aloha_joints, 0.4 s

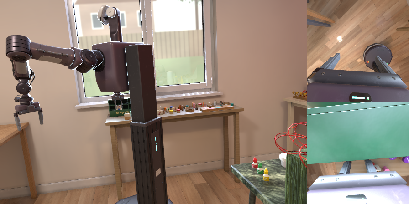R joints 80 47 -102 47 -68 5 139, 573 -474 95, 4 -5 -100, -73 -69 1, 40. L joints -24 106 6 115 -67 6 121, 373 411 188, 0 0 -100, 0 -100 0, 110. Torso joints 771. Base. Camera -892 980 481, 58 -79 -17, -81 -58 -7
[-0.415, 1.851, 0.109, 2.014, -1.173, 0.098, 2.108, 1.00, 1.400, 0.821, -1.788, 0.826, -1.192, 0.086, 2.432, 0.37, 0.771, 0.000, 0.000, 0.000]

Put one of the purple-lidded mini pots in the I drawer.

[-0.408, 1.851, 0.109, 2.016, -1.179, 0.100, 2.109, 1.00, 1.423, 1.185, -1.846, 1.325, -1.048, -0.047, 2.305, 0.42, 0.769, 0.000, 0.000, 0.000]
